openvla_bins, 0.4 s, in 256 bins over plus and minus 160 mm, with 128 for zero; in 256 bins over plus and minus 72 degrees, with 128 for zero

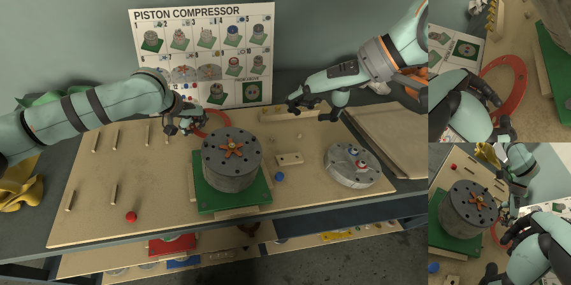R 176 -46 373, -1 62 78, -95 -25 19, 18, tips 14 18 90, 14 61 91, 5 37 63. L -53 -32 563, 0 63 78, -77 49 -40, 7, tips 14 -25 90, 15 -52 92, 5 -38 55. Base. Head -1 37. Camera 460, 0 -63 -78

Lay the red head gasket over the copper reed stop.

128 128 128 128 128 128 58 128 128 128 128 128 128 128 128 128 128 91 79 128 127 127 0 128 128 128 128 128 128 128 128 128 128 128 128 128 128
